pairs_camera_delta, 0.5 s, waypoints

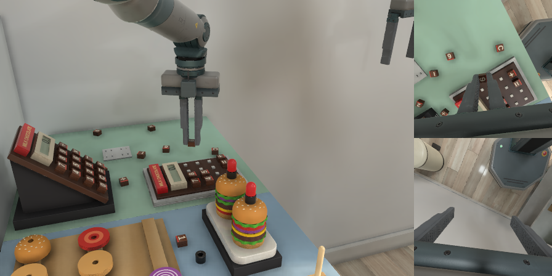R 573 -243 1117, 1 90 43, -81 25 -52, 128. L -37 3 915, 0 90 43, 99 5 -10, 17. Base. Camera 460, 0 -90 -43

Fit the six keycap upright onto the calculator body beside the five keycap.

R: position x=+0 y=+0 z=+0 rotation rx=+0.0 ry=+0.0 rz=+0.1 | L: position x=+24 y=+40 z=-54 rotation rx=+0.1 ry=-21.7 rz=-10.5 grip=-17 | base forward=+0 left=+0 turn_left=+0.0
